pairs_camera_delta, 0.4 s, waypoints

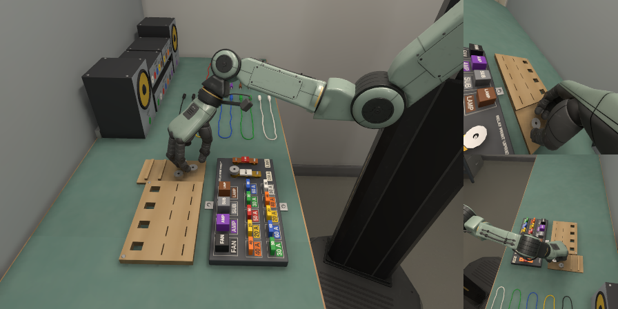R -103 17 733, -1 77 63, -83 34 -44, 30, tips 19 32 149, 31 81 150, 8 81 150, -13 49 80. Base. Camera 525, 2 -77 -63

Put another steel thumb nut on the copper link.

position x=-2 y=+13 z=+11 rotation rx=-0.1 ry=+0.2 rz=+0.2 grip=+1 thumb thumb_x=+0 thumb_y=-1 thumb_z=+0 index index_x=+0 index_y=+0 index_z=+0 ring ring_x=+0 ring_y=+0 ring_z=+0 | base forward=+0 left=+0 turn_left=+0.0
